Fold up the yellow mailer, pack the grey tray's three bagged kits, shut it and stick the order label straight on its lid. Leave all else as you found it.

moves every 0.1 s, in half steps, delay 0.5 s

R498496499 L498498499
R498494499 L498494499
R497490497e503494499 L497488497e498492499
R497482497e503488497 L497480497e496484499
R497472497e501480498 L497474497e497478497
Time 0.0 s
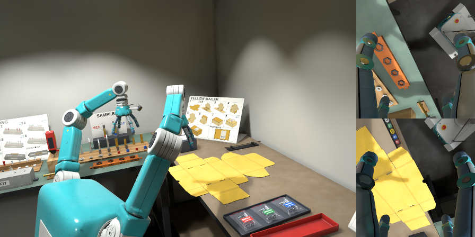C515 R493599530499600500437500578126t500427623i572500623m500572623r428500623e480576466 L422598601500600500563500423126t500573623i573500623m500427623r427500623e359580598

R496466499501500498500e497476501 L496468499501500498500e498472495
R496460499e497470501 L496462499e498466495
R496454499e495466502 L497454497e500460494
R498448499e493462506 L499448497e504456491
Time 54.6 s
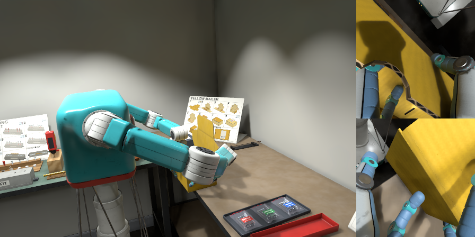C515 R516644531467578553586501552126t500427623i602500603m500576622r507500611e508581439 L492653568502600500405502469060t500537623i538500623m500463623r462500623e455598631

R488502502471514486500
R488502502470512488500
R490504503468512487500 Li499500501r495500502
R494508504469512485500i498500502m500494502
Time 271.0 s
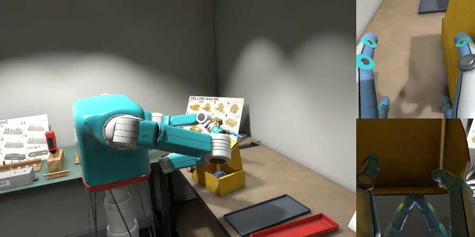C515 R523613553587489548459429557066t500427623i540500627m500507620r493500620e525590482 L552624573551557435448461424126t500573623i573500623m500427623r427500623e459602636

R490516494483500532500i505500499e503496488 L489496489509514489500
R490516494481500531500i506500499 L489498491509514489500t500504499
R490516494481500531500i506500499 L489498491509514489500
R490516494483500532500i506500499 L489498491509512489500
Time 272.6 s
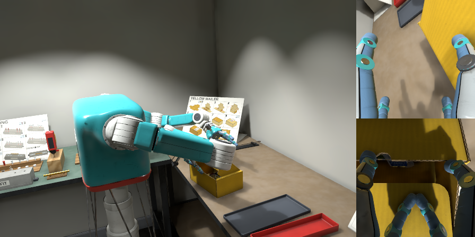C515 R514627549561571535510449585070t500423621i556500624m500506619r494500620e525592473 L545622566547556432417500444126t500570624i573500623m500427623r427500623e458602637

Ri507500501 Lt500516493
R513526488487502495500i507500500 Lt500516492
Lt500516492
Lt500515492
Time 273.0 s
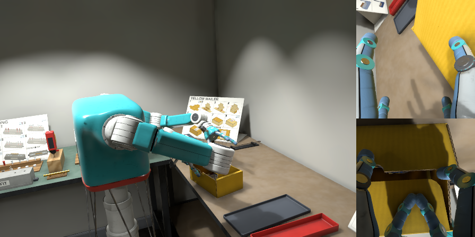C515 R511630549559571538512446583069t500424621i543500621m500506619r494500620e524595472 L542621564546556431413513453126t500567625i573500623m500427623r427500623e457602638

Lt500514493
hold
hold
Lt500512495
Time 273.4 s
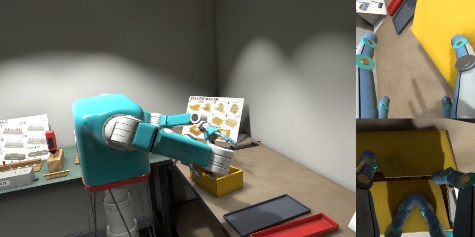C515 R511631549559572537512447584068t500425622i538500617m500506619r494500620e524595473 L542622564545556431412513454126t500571623i573500623m500427623r427500623e457602638

R509500499498500495500i503500501 Lt500508497
Ri502500501 Lt500505498
R501494498m500497498r503500498 L493504497503504497500t500504497
R479480487497502501500i500500499m500499500r501500500 L483506493508512490500t500503498
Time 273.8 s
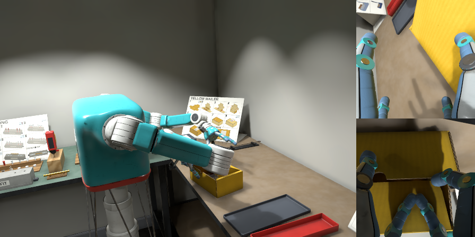C515 R512634547559573534512450586068t500425622i544500619m500506619r494500620e524596472 L542622564545557431412513454126t500577621i573500623m500427623r427500623e457603638

R464466472495502507500t500499500i500500499m500502500r498500500 L474508490514520482500t500503498
R477460456492502514500t500497499i502500499m500503500r497500500e509480482 L472510489516524476500t500502499
R503460443487500521500t500496499i505500501m500509501r491500501e522446451 L474508490514524476500
R518460434485500526500t500499500i509500502m500525502r475500502e524426430 L477508493514522476500t500499500
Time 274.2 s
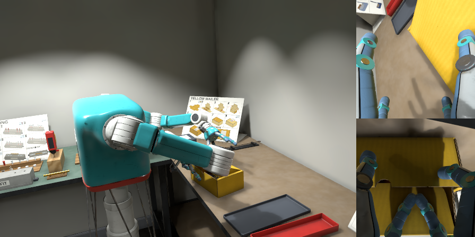C515 R511634546560573533511451586068t500425622i549500621m500507620r494500620e524596472 L542622564544557431412515456126t500577621i573500623m500427623r427500623e457602638

R521460431484500528500t500503501i507500502m500533503r468500502e514434417 L478508495514522476500t500498501
R521462431484500528500t500505502i504500502m500535502r465500502e504442411 L479508498514522476500t500498501
R523462432484500528500t500504501m500528501r471500501 L484508498513520479500t500498501
R524462430484500528500t500505500m500518500 L490504498508512486500
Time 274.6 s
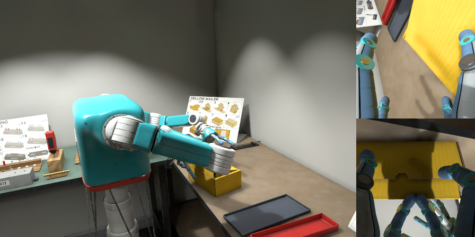C515 R508627538553580528516457589075t500422621i550500620m500510620r490500620e526590468 L537623562542557430409531471126t500578621i573500623m500427623r427500623e455603640

R521466437485500526500t500506500
R512478464491500516500t500507500
Rt500507500
Rt500507500
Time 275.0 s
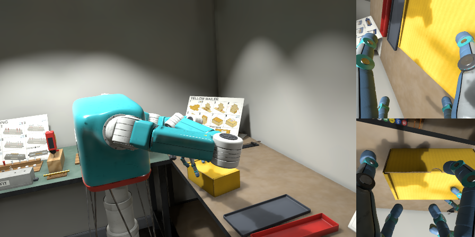C515 R512619523535592519524472593108t500426623i557500622m500547624r453500624e527577450 L533624560541557428413547488126t500573623i573500623m500427623r427500623e453604642

Rt500507500
Rt500506500 Lt500504499
hold
R500500500
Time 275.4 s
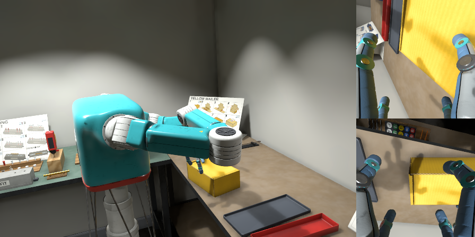C515 R515614514523596513527481594108t500435623i557500623m500556623r444500624e525570439 L532624560540557428413549490126t500571624i573500623m500427623r427500623e453604642

Lt500505498
hold
R502498501
Lt500506497
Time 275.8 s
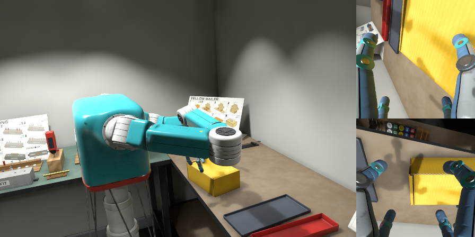C515 R515614514523596513527481594101t500442623i557500623m500556623r444500624e525570440 L532624560540557428413548490126t500571624i573500623m500427623r427500623e453604642

R500498500
L498486510
L495448517
L481430525506498502500t500502499e504454534
L459450531514492512500t500497501
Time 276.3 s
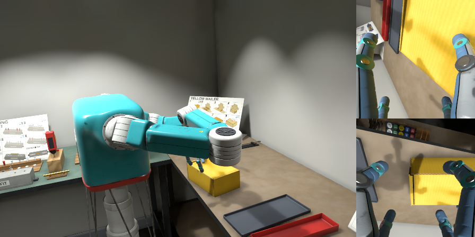C515 R515615514523596513527481594100t500443623i557500623m500556623r444500624e525570440 L532624560540557428413548490126t500571624i573500623m500427623r427500623e453604642

L444476538519488518500
L438488542520486521500
L435494543521486523500t500499501
L433494542523486524500t500499501
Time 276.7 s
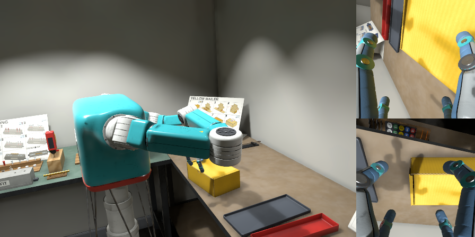C515 R515615514523596513527481594100t500443623i557500623m500556623r444500624e525570439 L532618563541557429413549490126t500577621i573500623m500427623r427500623e453598646

L433494542523486524500
L433494544521486523500
L433496544521486523500
L433496542521486523500
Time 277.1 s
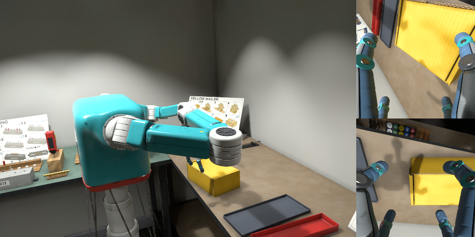C515 R515615514523596513527481594100t500443623i557500623m500556623r444500624e525570439 L520614572537572441408538488126t500574622i573500623m500427623r427500623e449590654

L434496540521486523500
L435496543523486524500
L435494543523486524500
L435496543521486523500
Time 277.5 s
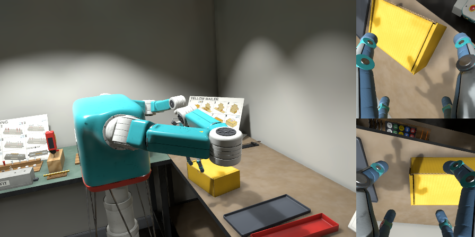C515 R515615514523596513527481594100t500443623i557500623m500556623r444500624e525570439 L505614582529586458404524482126t500573623i573500623m500427623r427500623e445583661

L451496532517488517500
L477496514
hold
hold
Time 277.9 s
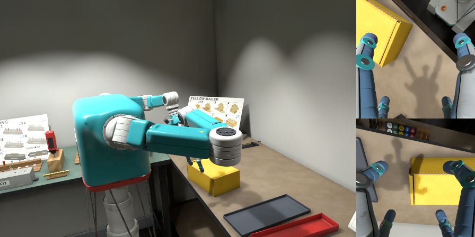C515 R515615514523596513527481594100t500443623i557500623m500556623r444500624e525570439 L491614591517595475404510474126t500573623i573500623m500427623r427500623e442576664

hold
hold
L499498497
L497498497
